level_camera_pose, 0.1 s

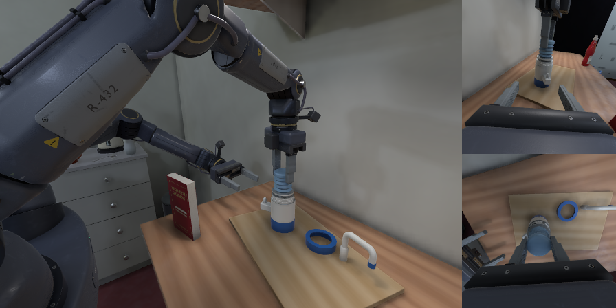R 125 219 522, 0 100 0, 39 0 -92, 46. L 34 291 643, 68 16 -72, -72 0 -69, 82. Base. Camera 387, -2 29 96, 100 5 0
R531555380500600500539500408046 L509573411568516428428500431082 B500500500

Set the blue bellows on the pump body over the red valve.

R531557380500600500539500408059
